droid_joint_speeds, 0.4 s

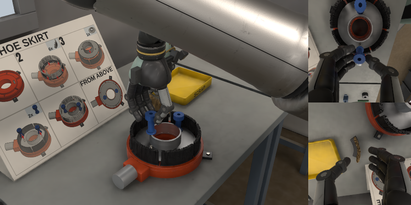R joints 115 27 -123 101 -61 19 86, 541 -129 98, 0 8 -100, 21 98 8, 43, tips 0 -31 145, 23 28 146, 0 30 147, -23 29 146. L joints 117 24 -108 117 -73 18 166, 448 80 146, 1 0 -100, -97 26 -1, 24, tips 0 21 145, 23 -19 146, 0 -20 147, -23 -17 146. Torso joints 730. Base. Camera 121 671 593, 40 -75 -53, -88 -48 0

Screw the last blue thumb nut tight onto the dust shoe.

[0.00, 0.00, 0.00, 0.00, 0.00, 0.00, 0.00, 0.66, 0.000, 0.000, 0.000, 0.000, 0.000, 0.000, 0.000, 0.000, 0.000, 0.000, 0.000, 0.000, 0.00, 0.00, 0.00, 0.00, 0.00, 0.00, 0.00, 0.93, 0.000, 0.003, 0.002, 0.000, -0.003, 0.000, 0.000, -0.003, 0.001, 0.000, -0.003, 0.001, 0.000, 0.000, 0.000, 0.000]
